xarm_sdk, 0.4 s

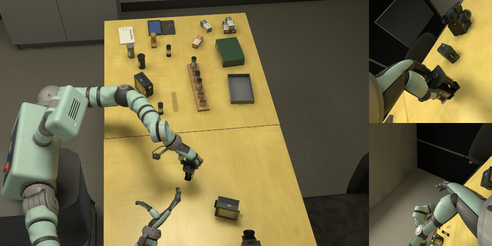R 570 -280 1002, -22 85 48, 97 24 2, 81, tips 13 -31 89, 18 110 90, 3 110 91. L 709 -109 872, 14 -6 -99, -92 37 -15, 31, tips 13 -18 104, 18 -61 105, 3 -61 106. Camera 565 -933 2258, 8 59 -80, 99 -11 2
right.set_servo_cartesian([570.4, -280.5, 1001.6, 2.6, -61.1, -78.4])
right.set_gripper_position(850)
right.move_thumb(13.3, -31.2, 89.0)
right.move_index(17.9, 110.3, 89.8)
right.move_middle(3.4, 110.4, 90.9)
left.set_servo_cartesian([708.7, -108.7, 871.6, -171.2, 0.0, -111.9])
left.set_gripper_position(324)
left.move_thumb(13.1, -17.6, 103.9)
left.move_index(17.8, -60.8, 105.1)
left.move_middle(3.5, -61.1, 105.5)

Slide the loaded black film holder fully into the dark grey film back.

right.set_servo_cartesian([582.6, -256.3, 995.0, 2.4, -61.0, -75.8])
right.move_thumb(13.3, -31.4, 88.8)
right.move_index(17.7, 110.3, 90.0)
right.move_middle(3.4, 110.7, 91.1)
left.set_servo_cartesian([676.1, -80.8, 929.1, -170.7, 0.0, -128.5])
left.set_gripper_position(172)
left.move_thumb(13.9, -30.9, 101.1)
left.move_index(17.5, -50.9, 103.1)
left.move_middle(3.6, -55.3, 104.1)
